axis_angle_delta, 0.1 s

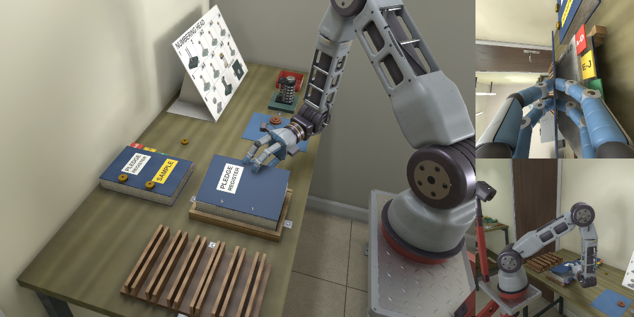R 681 -98 98, 53 82 -22, -3 -24 -97, 0, tips 18 -6 145, 18 6 146, -18 7 145, -18 -5 146. Base. Camera 548 630 747, 18 -74 -65, -96 -27 5

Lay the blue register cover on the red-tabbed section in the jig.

position: -0.1 0.1 0.0; rotation: -1.00 0.07 0.00 1.1; thumb: 0.0 3.0 -2.1; index: 0.0 -4.3 -3.5; middle: 0.0 -4.1 -3.2; ring: 0.0 4.0 -3.1
base: 0.0 0.0 0.0
